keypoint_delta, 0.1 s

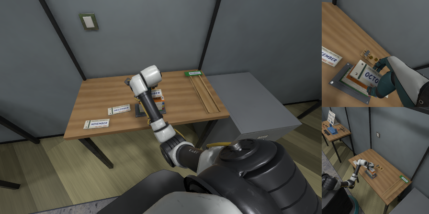R -57 520 537, 5 100 1, -18 0 98, 52, tips 16 12 124, 24 78 125, 6 78 125, -10 43 56, -22 42 51. Base. Head -34 49. Camera 662, 1 77 64, 100 -2 0

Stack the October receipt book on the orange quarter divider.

R500501501497500515502500487t501512499i499494500m500494499r500500500l500500500 B500500500 E500500
